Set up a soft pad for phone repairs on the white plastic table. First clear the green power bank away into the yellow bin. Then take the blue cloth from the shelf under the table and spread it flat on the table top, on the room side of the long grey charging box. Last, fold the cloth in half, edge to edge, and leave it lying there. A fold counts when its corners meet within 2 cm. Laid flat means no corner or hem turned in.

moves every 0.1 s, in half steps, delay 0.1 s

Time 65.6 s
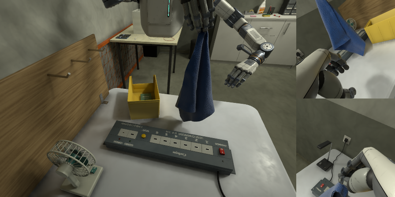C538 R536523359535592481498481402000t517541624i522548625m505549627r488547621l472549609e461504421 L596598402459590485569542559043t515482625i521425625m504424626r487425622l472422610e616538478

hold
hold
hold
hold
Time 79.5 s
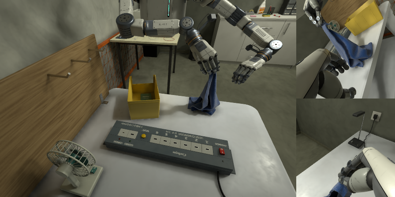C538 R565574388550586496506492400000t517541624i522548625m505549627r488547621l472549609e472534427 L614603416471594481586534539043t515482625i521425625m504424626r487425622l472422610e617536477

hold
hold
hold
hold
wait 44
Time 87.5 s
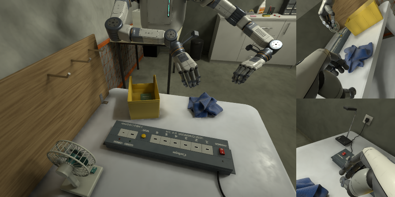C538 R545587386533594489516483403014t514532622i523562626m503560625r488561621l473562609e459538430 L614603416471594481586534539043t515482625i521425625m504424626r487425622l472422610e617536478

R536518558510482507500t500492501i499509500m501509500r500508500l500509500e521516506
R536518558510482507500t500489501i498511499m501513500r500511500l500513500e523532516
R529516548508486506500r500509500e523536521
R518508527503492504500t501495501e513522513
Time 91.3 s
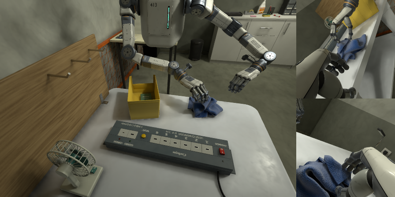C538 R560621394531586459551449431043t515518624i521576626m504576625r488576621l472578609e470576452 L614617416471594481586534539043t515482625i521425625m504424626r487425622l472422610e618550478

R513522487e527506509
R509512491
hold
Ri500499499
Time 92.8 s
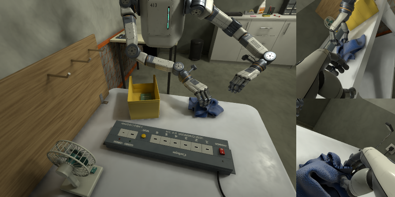C538 R563622391524591467554460426009t516542620i521565624m504567624r488566621l472568609e475572446 L614617416471594481586534539043t515482625i521425625m504424626r487425622l472422610e618550478

R503496495t503521490i499482494m501490497r500496500e508496497
R504498497502500501500m501490497r500497500l500497500e505498498
R503498495t503523489i499482494m501490497r500497500l500497500e505498498
R504498496i499481494
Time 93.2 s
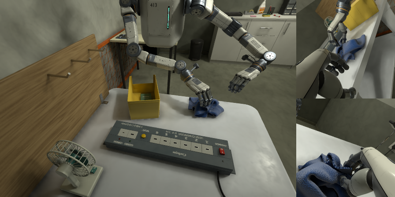C538 R563622390521593471555464424008t516541621i521564625m504564625r488561621l472563609e477570445 L614617416471594481586534539043t515482625i521425625m504424626r487425622l472422610e618550478

R504498496t503524488m500489496r500498500l500498500
R504498496t503525488i499480493m500489496r500498500l500498500e503490490
Rm500488496r500498500e501488485
R503498499i500480492r500498500l501498500
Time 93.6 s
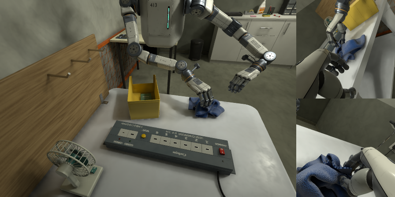C538 R564621389521593471555464425007t516541621i520563625m504563625r488558622l472560610e478569443 L614617416471594481586534539043t515482625i521425625m504424626r487425622l472422610e618550478

R503500499t504526487i500479492m501488495r500498500
Rm501488495r500498500l500498500
hold
Rt504527486i500478492
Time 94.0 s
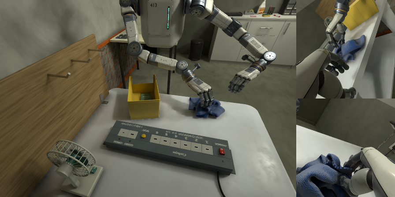C538 R564621388521593471555464424007t516541622i520563625m504563626r488556622l473558610e478568443 L614617416471594481586534539043t515482625i521425625m504424626r487425622l472422610e618550478

hold
Rm501487495r500499500
hold
Rt503524489i500481493m501489496
Rt501510496i500489496m501494497r500503500l500504500
Rt499495502i500497499m501499499r500507500l500506500
Rt499491502i500500499m500501499r500507500l500506500
Rt499491502l500505500
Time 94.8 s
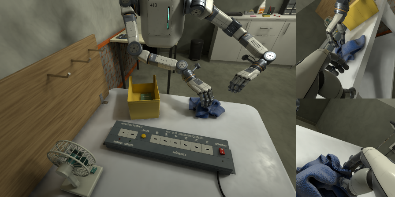C538 R564621388521593471555464424013t515534624i521562625m504563626r488561622l472562610e478568443 L614617416471594481586534539043t515482625i521425625m504424626r487425622l472422610e618550478

Rt499494501
hold
Rt500498500
Rt500501499
Rt500502499
R499496502t500503500
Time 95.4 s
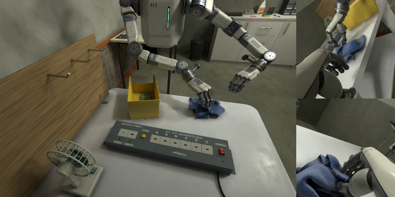C538 R564621388521593471555464424020t515528625i521563625m504563625r488563622l472565610e478568443 L614617416471594481586534539043t515482625i521425625m504424626r487425622l472422610e618550478

R496488503t500503500r500496500l500495500
R496486503t501507499i500498500m500498500r500495500e492502503
R496486503t501509497i500496499m500497499l500495500e494506508
R496490503t501506498i500497499r500497499e495506506
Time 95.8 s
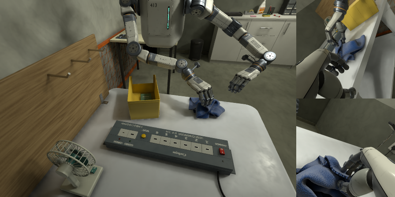C538 R564619389521593471555464424017t515531625i521563625m504563625r487560622l472562610e477569443 L614617416471594481586534539043t515482625i521425625m504424626r487425622l472422610e618550478

Rt500502500i500499500
Rt500500501
Rt500499500m500499500
Rr500499500l500499500
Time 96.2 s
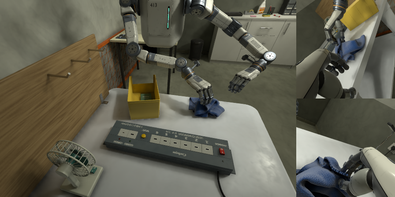C538 R564618389521593471555464424013t515534624i521562625m504562625r487557621l472559610e477569444 L614617416471594481586534539043t515482625i521425625m504424626r487425622l472422610e618550478

hold
Rt500501500
hold
R502500501e497488487
Rt500501500e497480479
R500500500505498503500
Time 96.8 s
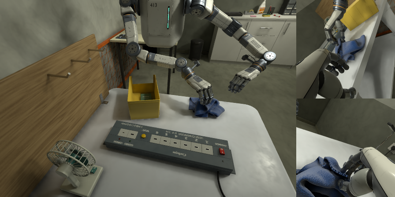C538 R564618389521593471555464424014t515533624i521561625m504562625r488556621l472558610e477568443 L614617416471594481586534539043t515482625i521425625m504424626r487425622l472422610e618550478

R501498498515498505500
R503494499523498507500
R504492497527496509500e513456466
R502492496529496510500
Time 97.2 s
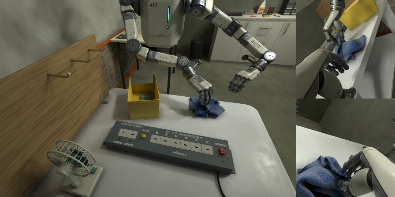C538 R564617389518597483557476421014t515532624i521561625m504561625r488556621l472558610e478561436 L614617416471594481586534539043t515482625i521425625m504424626r487425622l472422610e618550478

R503492495529498510500
R504494497523498507500e520464479
R503496499512498504500
hold
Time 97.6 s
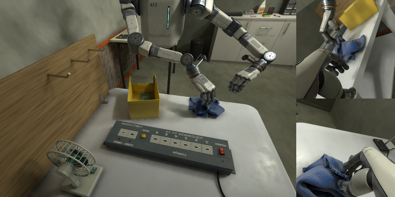C538 R564616389512599501559494419014t515533624i521561625m504561625r488556621l472558610e482553431 L614617416471594481586534539043t515482625i521425625m504424626r487425622l472422610e618550478

hold
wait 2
Rt500507498i500497499m501497499
Rt502519493i500491497m501494498
Rt503530487i499485495m501491497
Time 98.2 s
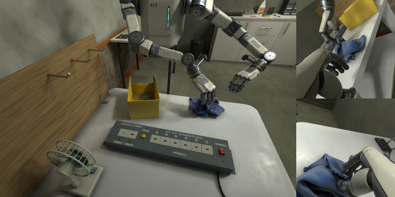C538 R564616389511599501559494419010t515535624i521560625m504560625r488556621l472558610e482553431 L614617416471594481586534539043t515482625i521425625m504424626r487425622l472422610e618550478

Rt504530485i499484493m500491496
Rt504529485i499484493m500490496r500499500l500499500
Rt504529485i500483493r500498500l500498500
hold
Rt504529485m501489496
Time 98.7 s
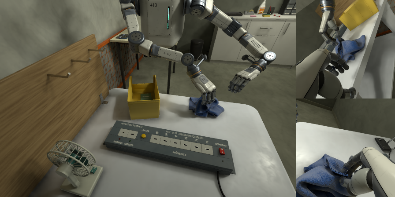C538 R564616389511599501559494419004t515540622i521558624m504560625r487555621l472557610e482553431 L614617416471594481586534539043t515482625i521425625m504424626r487425622l472422610e618550478

Ri498482493r500499500l501499500
R497492501r500499500
R494478499t504530484m500488495r500498500l500498500e489502499
R490466497501502498500i499482492e482506500
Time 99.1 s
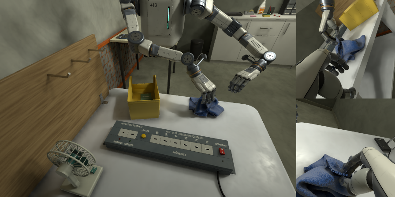C538 R563613389511599501559494419004t515540623i521558625m504559625r487554621l473556610e481553431 L614617416471594481586534539043t515482625i521425625m504424626r487425622l472422610e618550478

R487464498500506496500t504531484
R483464498497512492500
R482464500497518487500i496482493
R482466500496522485500m501488495
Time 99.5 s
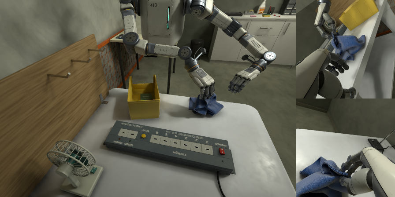C538 R561607389516599499553491416003t516540623i524557625m504559626r487553621l472554610e476554431 L614617416471594481586534539043t515482625i521425625m504424626r487425622l472422610e618550478

R480464499496524485500r500499500
R485472499497518487500t506531484i500481492m501487495l500499500
R492486498499508493500
Rr500499500
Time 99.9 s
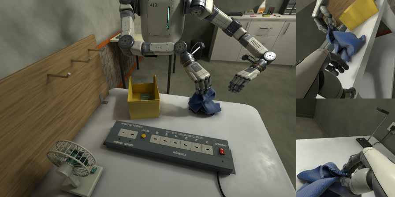C538 R558600388526596493539483409002t514541623i521557625m504559626r487552621l472554610e470558433 L614617416471594481586534539043t515482625i521425625m504424626r487425622l472422610e618550478

Ri498480492m500486494l500499500
Rr500499500
Rt505532484i495482492r500499500
Rt506531484i493488494m502485494r500498500l500498500
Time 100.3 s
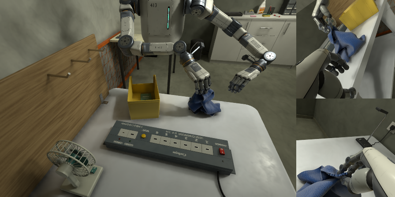C538 R558600388526596494539484409000t513543622i525551624m503559627r487551622l472553610e470558433 L614617416471594481586534539043t515482625i521425625m504424626r487425622l472422610e618550478

Ri495487494
Ri499485493m502484493
hold
Rt507530483
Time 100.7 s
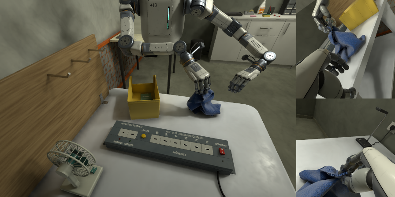C538 R558600388526596494539484409000t512544623i524551624m504560628r487550622l472551610e470558433 L614617416471594481586534539043t515482625i521425625m504424626r487425622l472422610e618550478

hold
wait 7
R500496500
R500492500t506524489i496489495m502486494
R500490500t505516493i496493497m502488495
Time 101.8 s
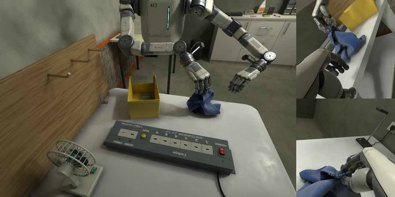C538 R558600388526596494539484409000t512544623i524551624m503560628r487550622l472551610e470558433 L614617416471594481586534539043t515482625i521425625m504424626r487425622l472422610e618550478

R499492502t504511496i497496498m501489496
R499492502t504508498i498497499m501490496
R500494500t504505498i499498499m501491496
Rt504504499i499498499r500498500
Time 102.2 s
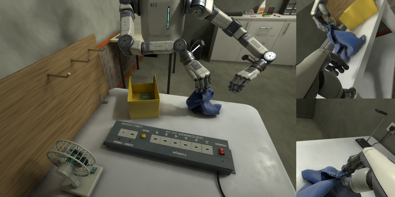C538 R558598389526596494539484409000t511542623i522553625m504560628r487550622l472551610e470557432 L614617416471594481586534539043t515482625i521425625m504424626r487425622l472422610e618550478

Rt504503499i499498499
Rt504503500i499499500m500492497
hold
Rt503504499i500499500m500494498
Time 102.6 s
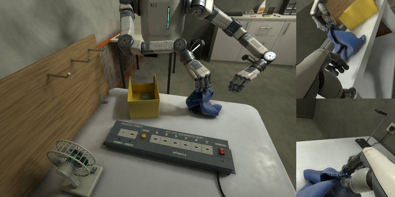C538 R558598389526596494539484409001t512540624i521553625m504559627r487549622l472551610e470557432 L614617416471594481586534539043t515482625i521425625m504424626r487425622l472422610e618550478

Rl501499500
hold
Rt502504499
hold
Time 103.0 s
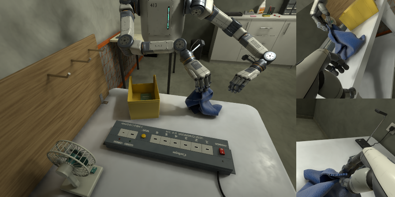C538 R558598389526596494539484409002t513539624i521553625m504557627r487548622l473550610e470557432 L614617416471594481586534539043t515482625i521425625m504424626r487425622l472422610e618550478

hold
hold
hold
L477498470504500506500
L453496443509500513500
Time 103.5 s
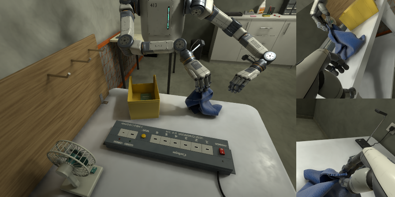C538 R558598389526596494539484409002t513538625i521553625m504557627r487548622l473550610e470557432 L614617415471594482585534539043t515482625i521425625m504424626r487425622l472422610e618551476

L444496429511500514500
L445494432511500514500
L445494432511498514500e494514441
L448494434511498514500e490514441
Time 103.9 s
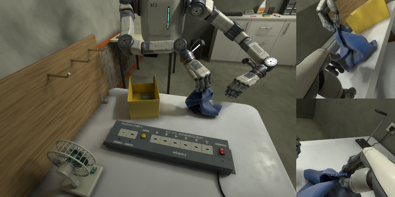C538 R558598389526596494539484409002t513538625i521553625m504557627r487548622l473550610e470557432 L603616402462592488582540541043t515482625i521425625m504424626r487425622l472422610e617554467

L469496460506500510500e490510461
L488498487
hold
hold
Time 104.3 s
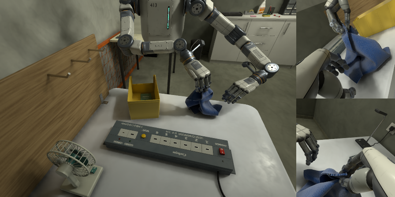C538 R558598389526596494539484409002t513538625i521553625m504557627r487548622l473550610e470557432 L595615393455589493579543544043t515482625i521425625m504424626r487425622l472422610e615556459

L472506488500498500500
L444514478
L436522476
L449528481
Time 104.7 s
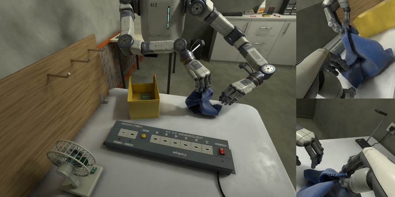C538 R558598389526596494539484409002t513538625i521553625m504557627r487548622l473550610e470557432 L588617391455589493579543544043t515482625i521425625m504424626r487425622l472422610e613559458

L469536486499498502500
L488542494
L496528500
hold
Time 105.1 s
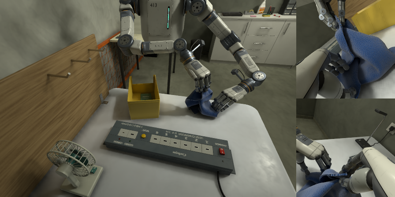C538 R558598389526596494539484409002t513538625i521553625m504557627r487548622l473550610e470557432 L582625388455589492578544545042t515481625i521425625m504424626r487425622l472422610e609564456

L500502500t500501500
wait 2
Lt500502500
L502504501
L502506501t500503500
hold
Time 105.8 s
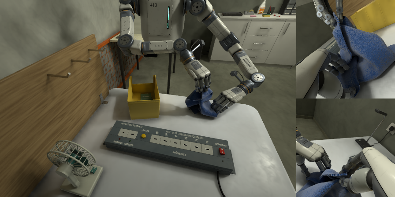C538 R558598389526596494539484409002t513538625i521553625m504557627r487548622l473550610e470557432 L582625388455589492578544545041t515480624i521425625m504424626r487425622l472422610e609564456

L500506500
L509508500499502497500t499504500
L522508500497506496500
L534506499496510494500t498506500
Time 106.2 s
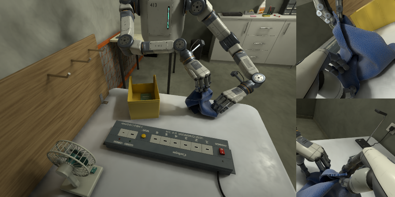C538 R558598389526596494539484409002t513538625i521553625m504557627r487548622l473550610e470557432 L584626388456589492579543543039t517478624i521425625m504424626r487425622l472422610e608564454

L539504498495510493500t497508501
L539506498496510491500
L541506498497510492500t497509501
L532506498498506495500t497510501
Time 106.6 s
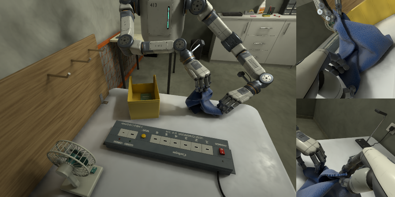C538 R558598389526596494539484409002t513538625i521553625m504557627r487548622l473550610e470557432 L591626387460591492584540536039t516478624i521425625m504424626r487425622l472422610e608563449

hold
L505506503t498511501
hold
Lt498512501
Lt498512501
Lt498513501
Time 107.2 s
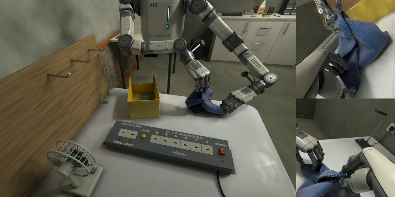C538 R558598389526596494539484409002t513538625i521553625m504557627r487548622l473550610e470557432 L594626387461592492585539534040t515480624i521425625m504424626r487425622l472422610e608561446

hold
Lt498513501
R497502501500502500500
R492502503
R489502504500502500500e489498499 Lt499513501
R489502504499504502500
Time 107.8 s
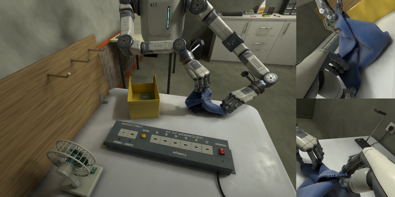C538 R557598389526596493538483409002t513538625i521553625m504557627r487548622l473550610e469557433 L594626387461592492585539534042t515481624i521425625m504424626r487425622l472422610e608561446

R491502504
R491502504502502501500 Lt499513500
R490502502502502501500
R492502503
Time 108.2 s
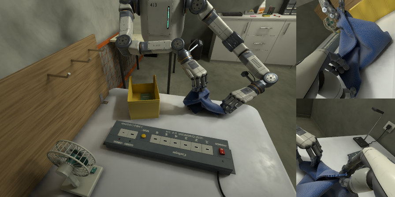C538 R554598390525597493536484408002t513538625i521553625m504557627r487548622l473550610e466558433 L594626386461592492585539534042t515481625i521425625m504424626r487425622l472422610e608561446

R491502504501502503500
R489502504501504503500
R489502504 Lt499513500
R491504504500502500500
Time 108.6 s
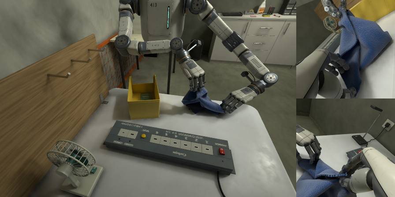C538 R552598391524597493535484408002t513538625i521553625m504557627r487548622l473550610e465558433 L594626386461592492585539534042t515481625i521425625m504424626r487425622l472422610e608561446

R492504503500502500500
R490502502502502501500
R489500504502502501500
R489502504499504502500
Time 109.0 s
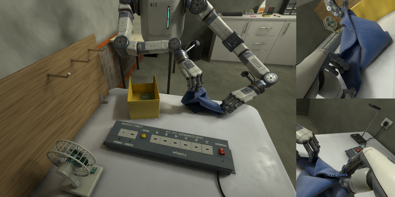C538 R550599392524597493534485407002t513538625i521553625m504557627r487548622l473550610e464559434 L594626386461592492585539534043t515482624i521425625m504424626r487425622l472422610e608561446

R492502503
R491502504502502501500
R489502504502502501500
R489502504
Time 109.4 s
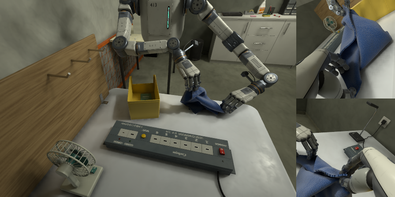C538 R548599393523597492532485406001t514538625i521553625m504556627r487548622l473550610e462559435 L594626386461592492585539534043t515482624i521425625m504424626r487425622l472422610e608561446

R491502504499502502500
R492504503499504502500
R492504503
R491502504502502501500e489496499
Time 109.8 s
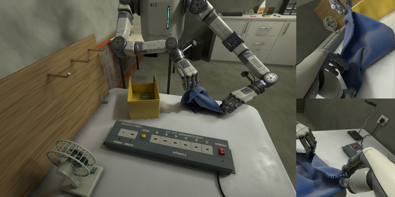C538 R545600394522597491530485406001t514539625i521554625m504555626r487548622l473550610e460560436 L594626386461592492585539534043t515482624i521425625m504424626r487425622l472422610e608561446

R489502504502502501500
R489502504 Lt500512500
R491502504502502501500
R491502504
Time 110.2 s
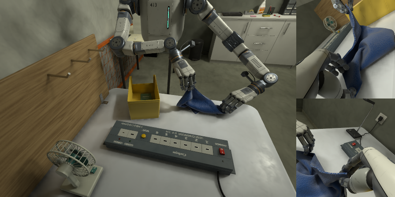C538 R543600395522597492529486405000t514539624i521554625m504554626r487548622l473550610e458560436 L594626386461592492585539534043t515482624i521425625m504424626r487425622l472422610e608561446

R490504502499504502500
R490504502
R492502503500502500500
R496500503 Lt500511501
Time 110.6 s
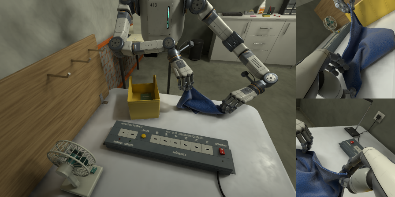C538 R541600396521597491527486405000t514539624i521554625m504554626r487548622l473550610e457561436 L594626386461592492585539534043t515482624i521425625m504424626r487425622l472422610e608561446

hold
hold
Lt500510501
hold
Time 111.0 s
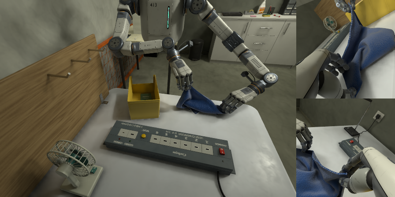C538 R540600396521597491527486405000t513539624i521554625m504554626r487548622l473550610e456561437 L594626386461592492585539534043t515482624i521425625m504424626r487425622l472422610e608561446

hold
hold
hold
hold
L500510500500500496500t500503500m500501499r500505499l500505500
